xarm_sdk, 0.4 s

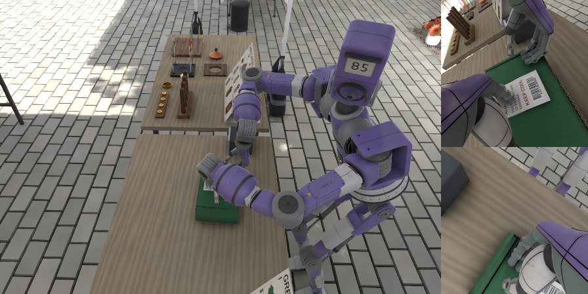R 454 -130 102, 68 -16 -71, -69 17 -70, 20, tips 15 29 124, 21 65 125, 4 64 125, -13 65 121. L 532 13 105, -4 18 -98, 5 98 18, 96, tips 15 13 123, 21 -106 124, 5 -108 125, -13 -107 122. Base. Camera 647 856 1108, -12 -73 -67, -99 14 1
right.set_servo_cartesian([453.8, -130.4, 101.9, -135.5, 0.4, -103.7])
right.set_gripper_position(178)
right.move_thumb(15.2, 29.1, 124.4)
right.move_index(20.9, 64.7, 125.4)
right.move_middle(4.0, 63.6, 125.2)
right.move_ring(-12.7, 65.2, 121.5)
left.set_servo_cartesian([532.1, 13.4, 104.6, 169.8, -2.6, 177.8])
left.set_gripper_position(850)
left.move_thumb(15.1, 12.6, 122.9)
left.move_index(21.0, -105.5, 124.1)
left.move_middle(5.2, -107.8, 125.2)
left.move_ring(-12.8, -106.8, 121.9)
base.move(0.0, 0.0, 0.0)

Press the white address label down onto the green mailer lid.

right.set_servo_cartesian([454.9, -129.9, 95.2, -135.1, -0.1, -103.9])
right.set_gripper_position(276)
right.move_thumb(15.2, 28.4, 124.3)
right.move_index(20.9, 64.6, 125.4)
right.move_middle(2.2, 85.6, 129.1)
right.move_ring(-12.7, 64.4, 121.6)
left.set_servo_cartesian([478.3, 35.2, 99.3, 168.1, -3.3, 181.7])
left.move_thumb(15.2, 12.6, 122.8)
left.move_index(20.9, -105.0, 124.1)
left.move_middle(2.9, -104.0, 126.6)
left.move_ring(-12.8, -106.5, 121.9)
base.move(0.1, 0.0, 0.0)
